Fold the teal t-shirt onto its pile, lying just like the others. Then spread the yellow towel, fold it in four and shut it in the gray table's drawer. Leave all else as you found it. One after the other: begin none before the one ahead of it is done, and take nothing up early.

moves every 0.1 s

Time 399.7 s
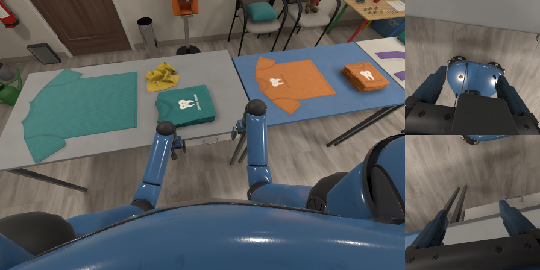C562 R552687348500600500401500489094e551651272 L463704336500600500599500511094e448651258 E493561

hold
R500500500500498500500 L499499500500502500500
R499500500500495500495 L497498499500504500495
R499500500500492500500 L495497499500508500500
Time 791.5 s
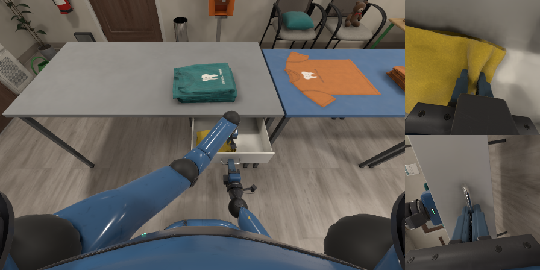C556 R535689339501524597500597476008e569648214 L531695371501599514600500499019e484627299 E500556

L495503499500500501490
L496504499500500501491
L496504499500500501491
hold
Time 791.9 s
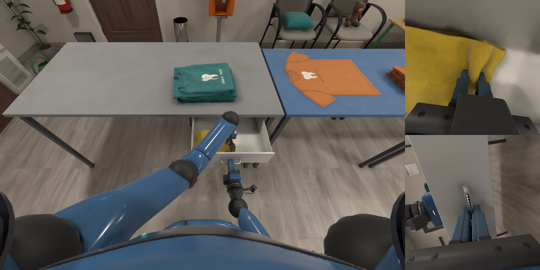C556 R535689339501524597500597476008e569648214 L530695371500599515600500499018e483628298 E500556

hold
hold
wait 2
L497500499
L495496498
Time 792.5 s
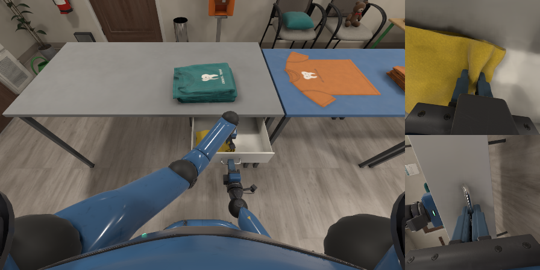C556 R535689339501524597500597476008e569648214 L530695371500599515600500499018e483628298 E500556

L494491498
L493487499
L493483499
L493480499
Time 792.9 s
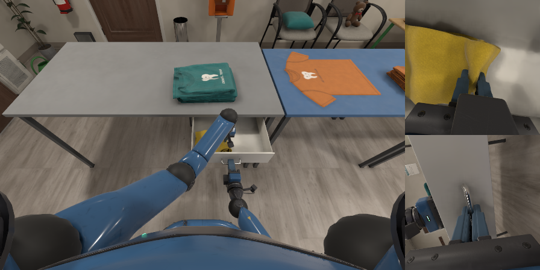C556 R535689338501524597500597476008e569648214 L527690370500599515600500499018e481630296 E500556

L492480499
L491481499
L490481499500500499500
L490481498501500499500
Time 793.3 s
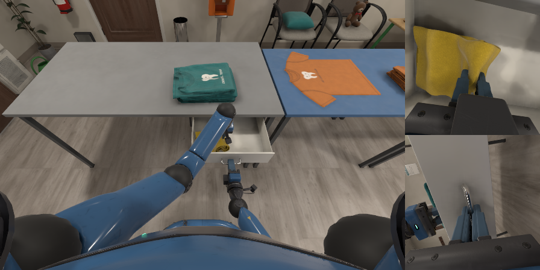C556 R535689338501524597500597476008e569648214 L523681370500599515600500499018e479632295 E500556

L490481498501500499500
L489482499501499499500
L489482499501500499500
L490482499501500499500
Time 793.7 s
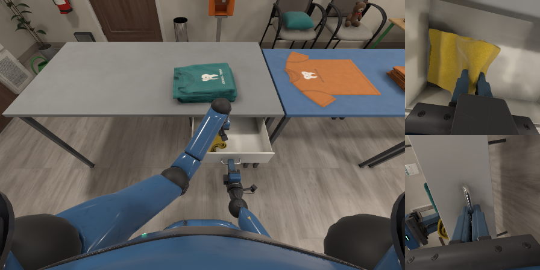C556 R535689338501524597500597476008e569648214 L519673369502599517600498499018e476634294 E500556

L490482498501500499500
L489482498501500499500
L489482499501500498500
L490481500501500498500
